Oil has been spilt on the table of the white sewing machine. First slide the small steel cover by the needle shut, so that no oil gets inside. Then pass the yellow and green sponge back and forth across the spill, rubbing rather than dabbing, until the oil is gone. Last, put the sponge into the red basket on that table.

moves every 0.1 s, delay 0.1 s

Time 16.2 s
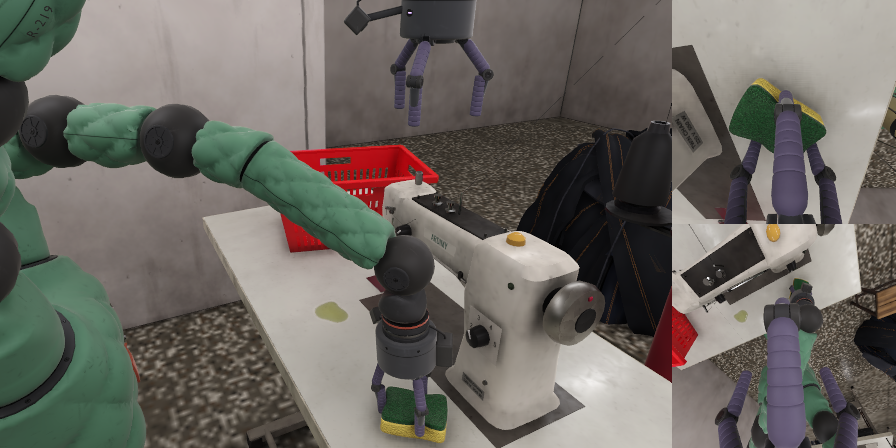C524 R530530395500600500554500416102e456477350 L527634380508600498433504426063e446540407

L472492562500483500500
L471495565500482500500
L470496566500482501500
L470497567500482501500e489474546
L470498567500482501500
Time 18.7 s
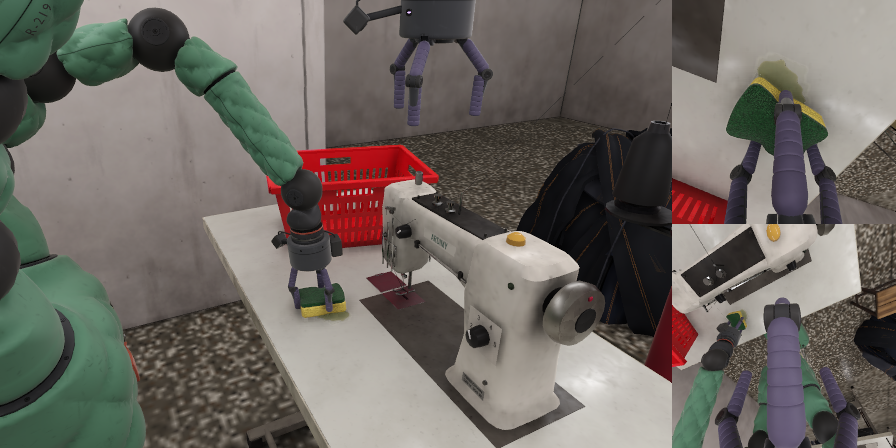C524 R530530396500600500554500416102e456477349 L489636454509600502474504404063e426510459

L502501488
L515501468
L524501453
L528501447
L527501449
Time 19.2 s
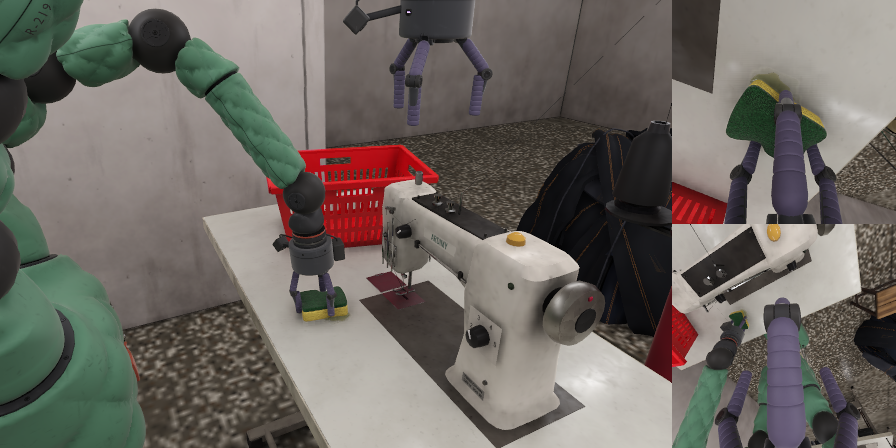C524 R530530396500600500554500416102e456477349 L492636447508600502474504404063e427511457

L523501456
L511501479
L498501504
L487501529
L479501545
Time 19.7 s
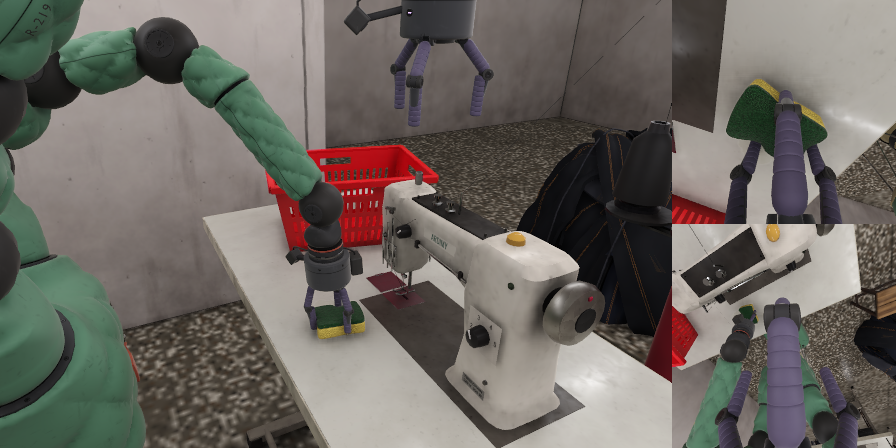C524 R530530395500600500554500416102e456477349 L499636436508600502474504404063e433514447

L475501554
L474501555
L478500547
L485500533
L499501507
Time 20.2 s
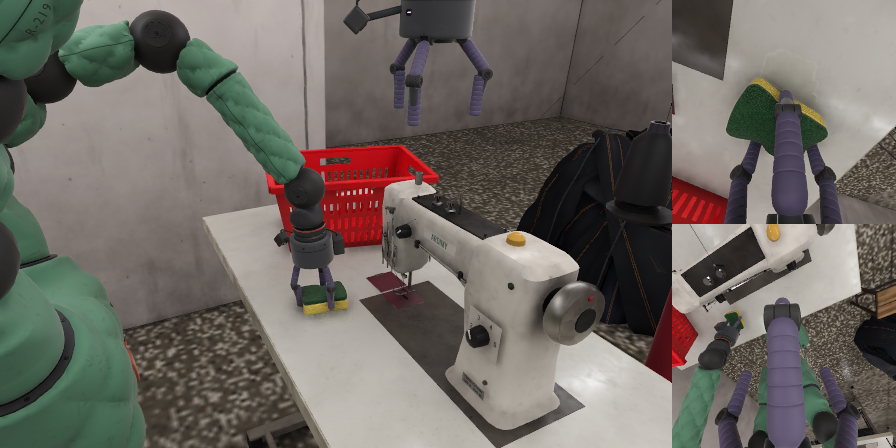C524 R530530396500600500554500416102e456477349 L491636456508600502474504404063e426511460

L513501483
L525501464
L531501453
L533501450
L530501452
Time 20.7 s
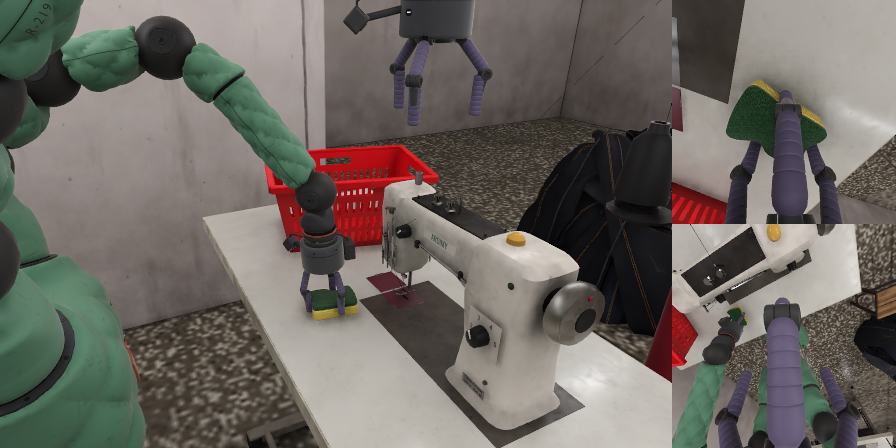C524 R530530396500600500554500416102e456477349 L498636448508600502474504404063e429513456

L520500467
L508500487
L492501512
L479501533
L471501546
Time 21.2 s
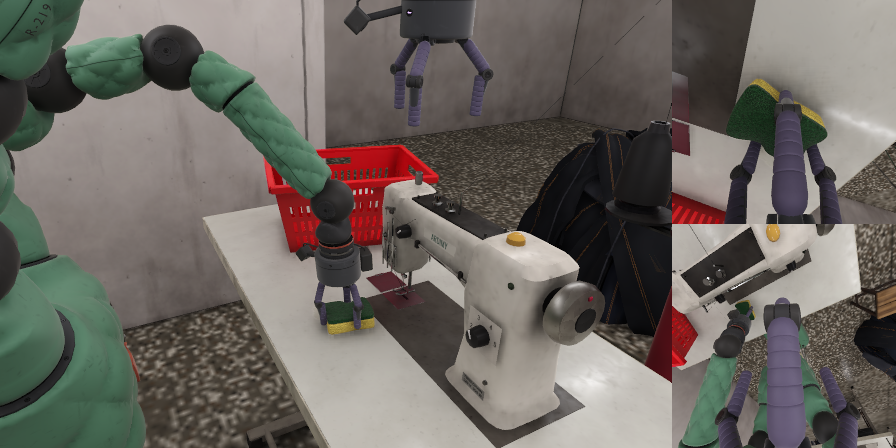C524 R530530395500600500554500416102e456477349 L503636440508600502474504404063e434517448

L467501552
L466500553
L467497553
L476483547
L486468540
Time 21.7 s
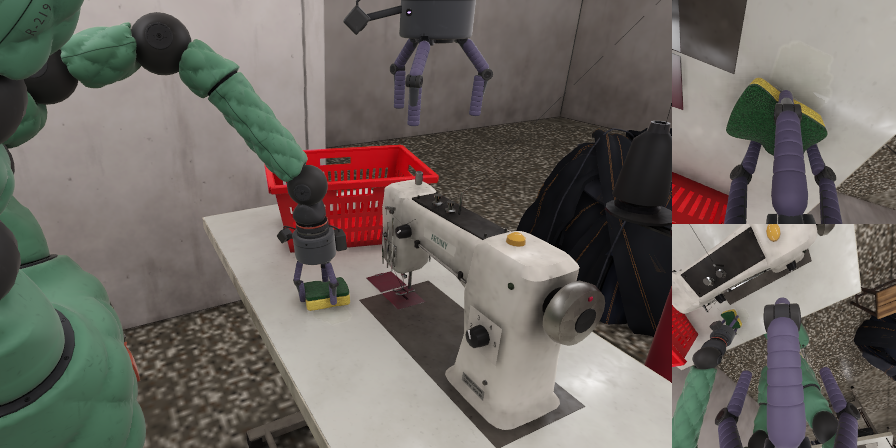C524 R530530396500600500554500416102e456477349 L491635460508600502474504404063e426512462

L496460529
L499463520
L500475511
hold
hold
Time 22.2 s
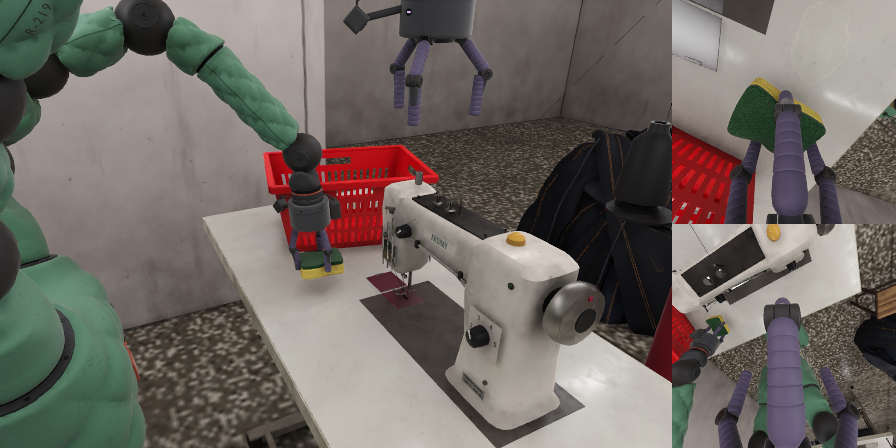C524 R530530396500600500554500416102e456477349 L489623470508600502474504404063e418505467

hold
hold
hold
L499491501
L500482503
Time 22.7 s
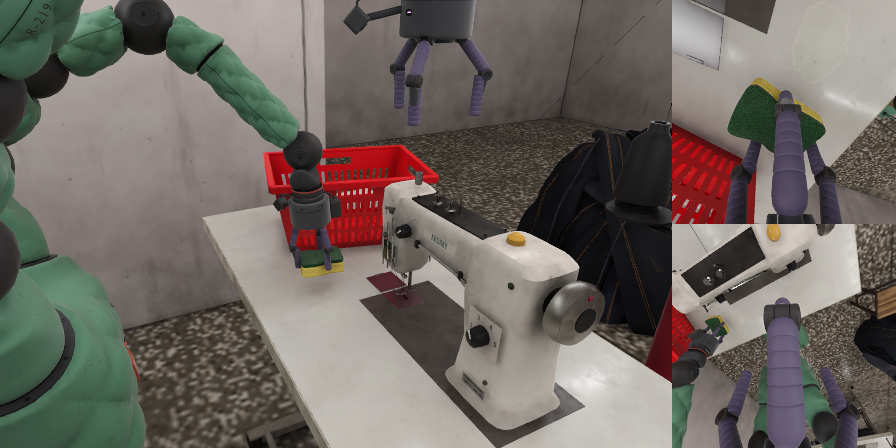C524 R530530396500600500554500416102e456477349 L490623471508600502474504404063e418504467

L501464506500499500500
L502449510
L502438515499499500497
L502433520499499500508
L501433527499498500500
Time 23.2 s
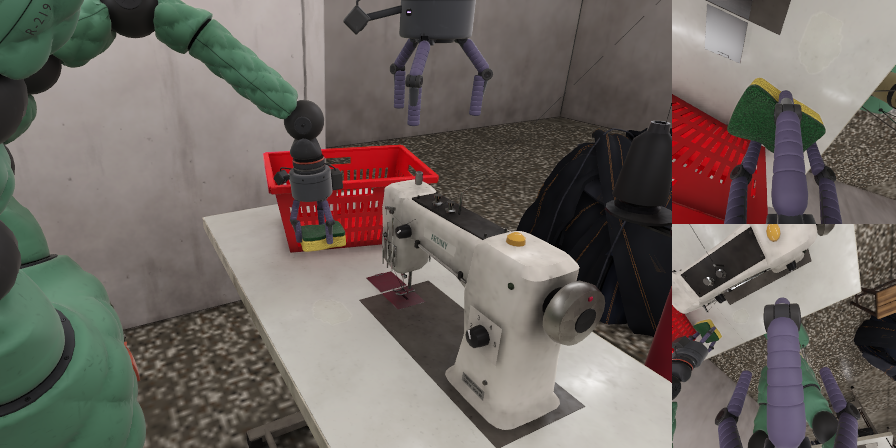C524 R530530395500600500554500416102e456477349 L491606475508600502475504403063e413497466

L500434533500498500490
L498439540500498501497
L497443546
L497453554
L496463560500499500500
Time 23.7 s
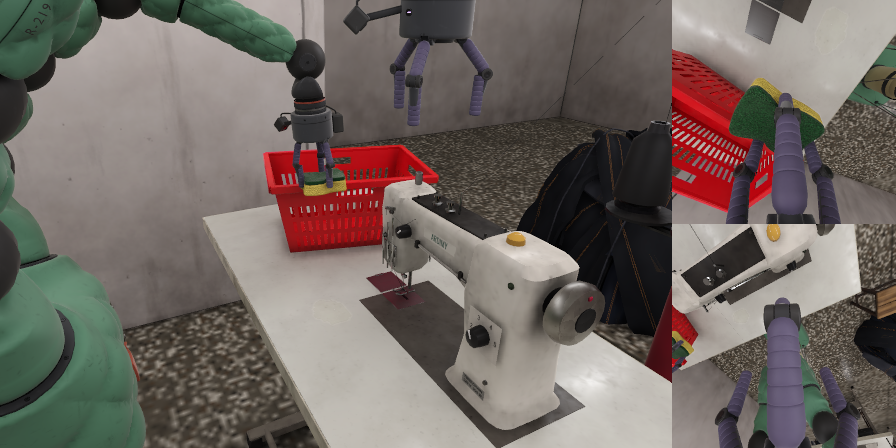C524 R530530396500600500554500416102e456477349 L491581490508600502477504403054e406490468

L495479566500498500508
L495494568
L495513566
L496529561500499500500
L497544553500498500500
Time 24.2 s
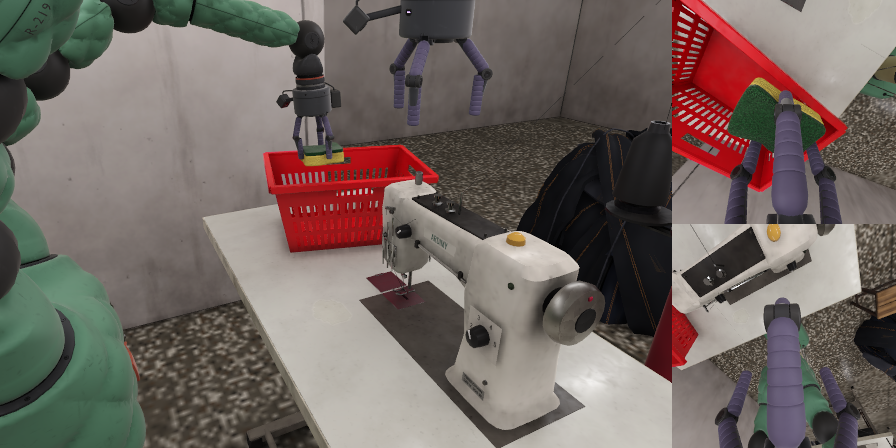C524 R530530396500600500554500416102e456477349 L490576516507600501479503402063e407496477

L498554544
L500562535
L501566527501498499500
L502569519
L503570514
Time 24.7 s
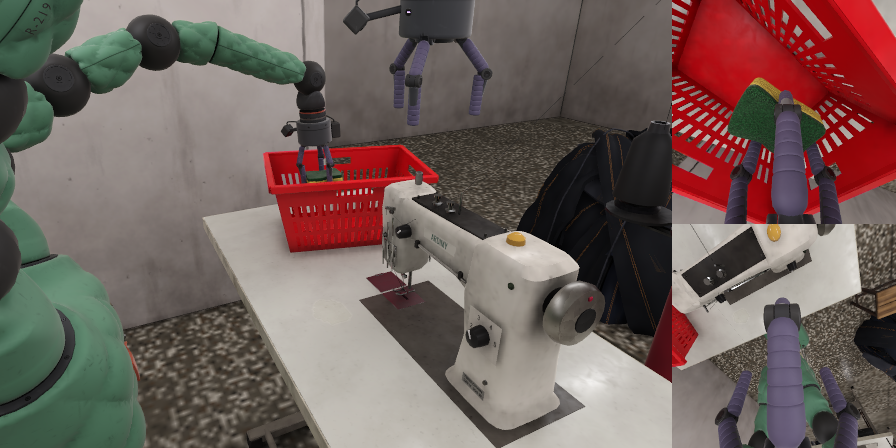C524 R530530396500600500554500416102e455477349 L490600533507600501481502402063e413513487

L503569509501499500500
L503566505
L503555502501499500500
L502542500
L502529499
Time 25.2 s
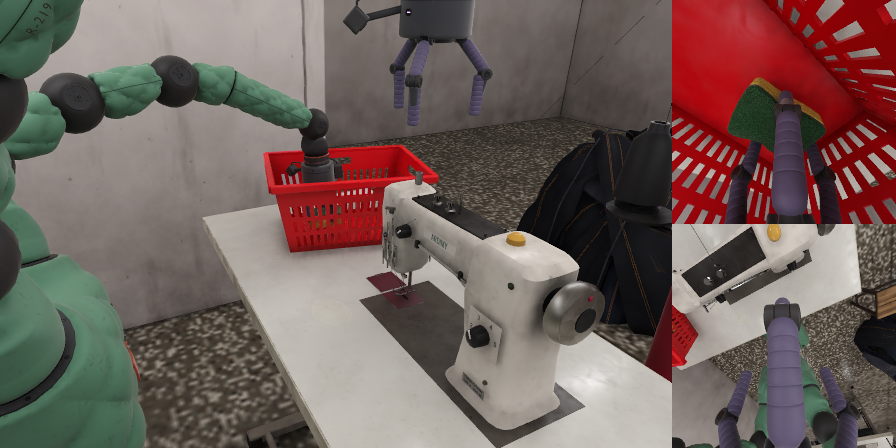C524 R530530396500600500554500416102e455477349 L491627537507600501482503402063e418532491

L501521499500499499500
L500513498
hold
hold
hold
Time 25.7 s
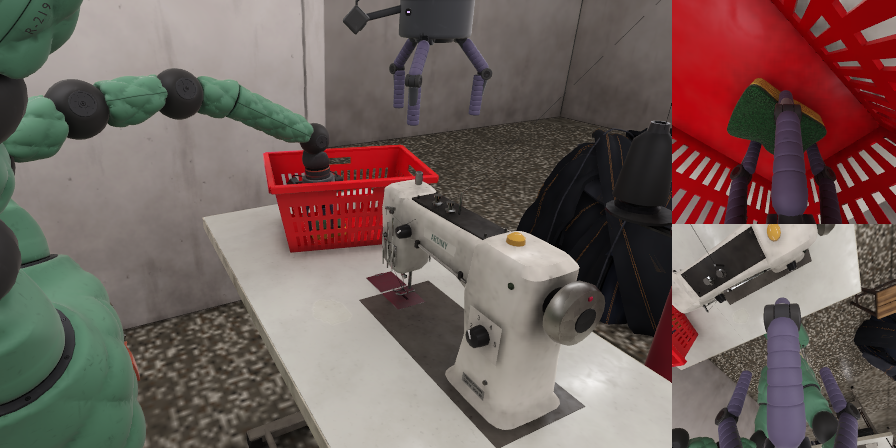C524 R530530396500600500554500416102e455477349 L492634537507600502483503401063e420538491

L499500499500500500531
hold
L499500499
hold
hold
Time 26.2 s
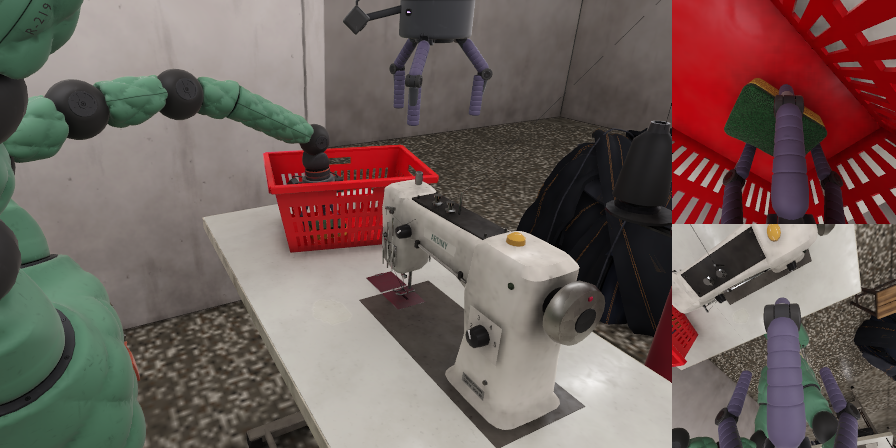C524 R530530396500600500554500416102e455477349 L492634536507600501483503401085e420538491

hold
L499496499
L499491499
L498483499
L498472499
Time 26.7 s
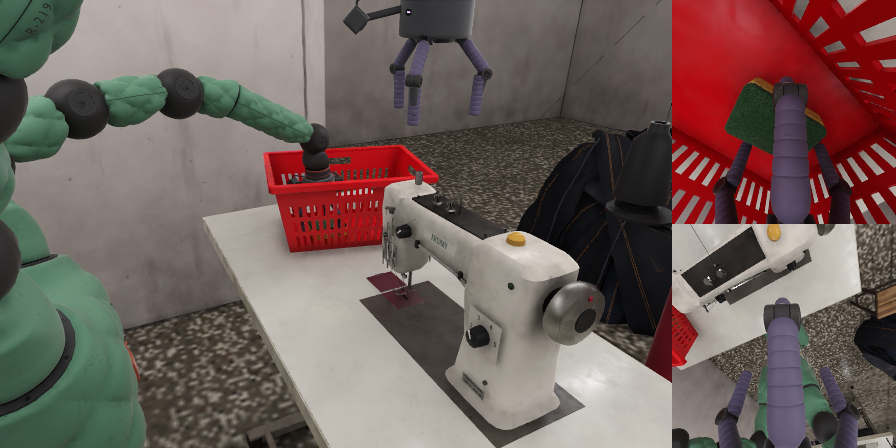C524 R530530396500600500554500416102e455477349 L492633536507600502483503401094e420538491

L497461499
L497448499
L497438499
L497432499
L496430498
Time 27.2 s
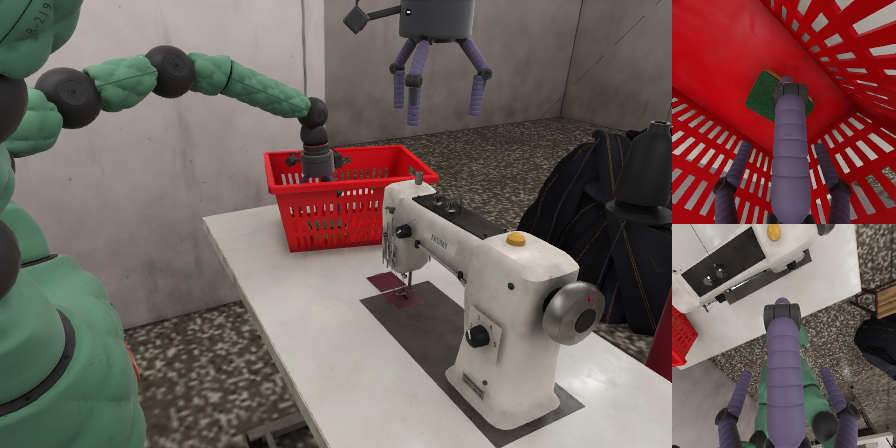C524 R530530396500600500554500416102e455477349 L491615536508600502483503401094e417527490

L496429499
L496430498
L496432498
L496437499
L497449499
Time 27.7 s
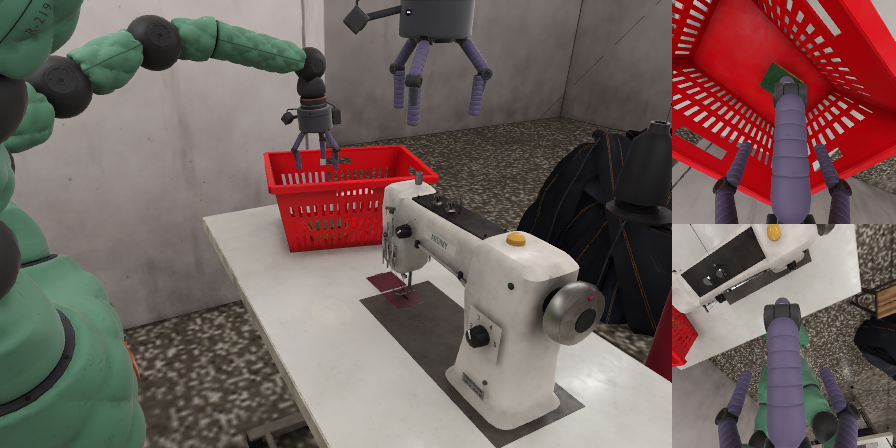C524 R530530396500600500554500416102e455477349 L490587536508600502483503401094e413513487

L498463499
L498480499
L498490499
hold
hold
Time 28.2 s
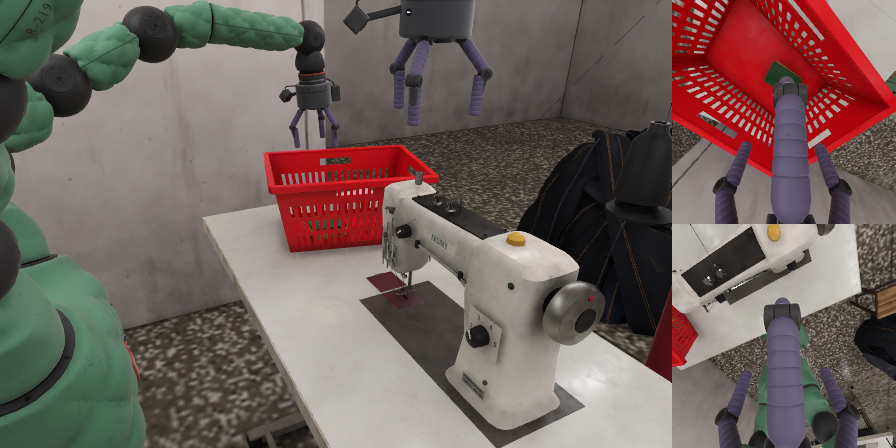C524 R530530396500600500554500416102e455477349 L490576536507600502483503401094e412510485

hold
hold
hold
hold
L499499499
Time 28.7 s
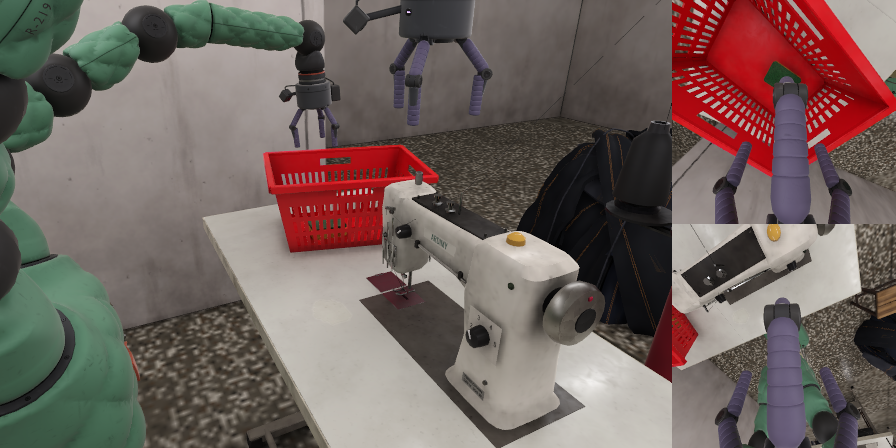C524 R530530396500600500554500416102e455477349 L490575536507600502483503401094e412509485

hold
hold
hold
hold
hold
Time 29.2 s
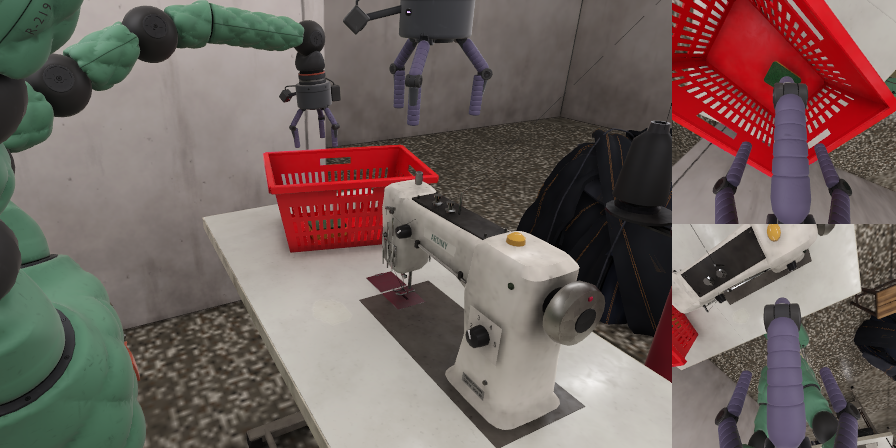C524 R530530396500600500554500416102e455477349 L490576536507600502483503401094e412510485

hold
hold
hold
hold
hold
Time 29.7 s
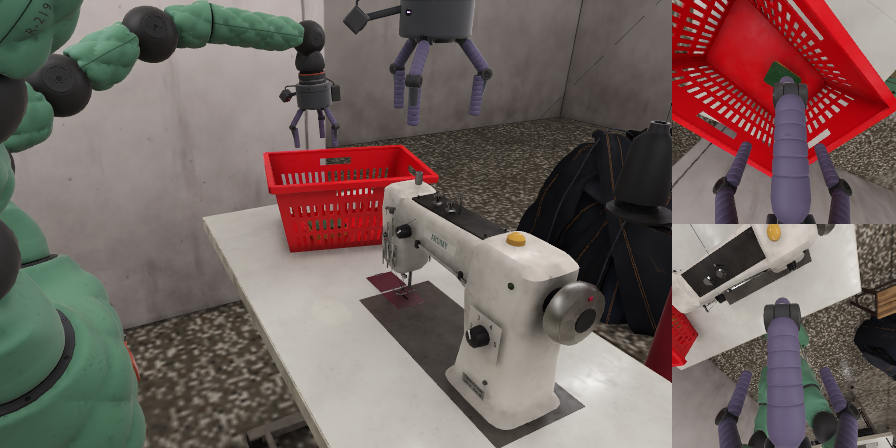C524 R530530396500600500554500416102e455477349 L490576536507600502483503401094e412510485

hold
hold
hold
hold
hold
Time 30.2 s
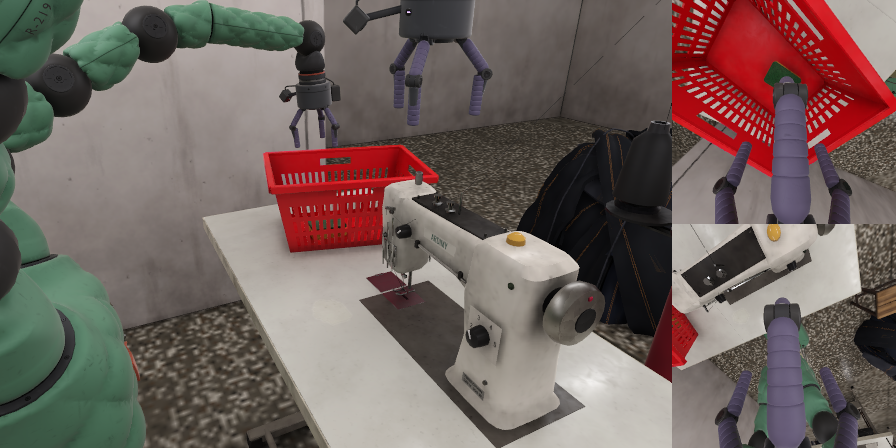C524 R530530396500600500554500416102e455477349 L490576536507600502483503401094e412510485

done
